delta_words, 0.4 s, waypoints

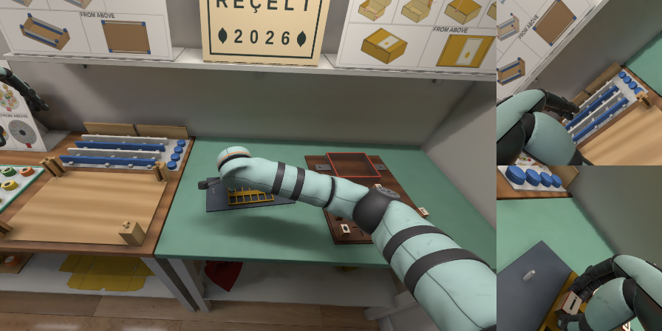R -36 476 394, 1 100 1, -9 0 100, 23, tips 13 20 105, 20 56 106, 5 56 104. L -353 181 273, 0 100 0, 13 0 -99, 81, tips 13 10 103, 18 -89 104, 3 -90 105. Base. Camera 509, 2 70 71, 100 -3 0

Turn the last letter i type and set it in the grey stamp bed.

R right 1 up 12 tipaway 0 open 7t500497500i500503500m500506501 L right 0
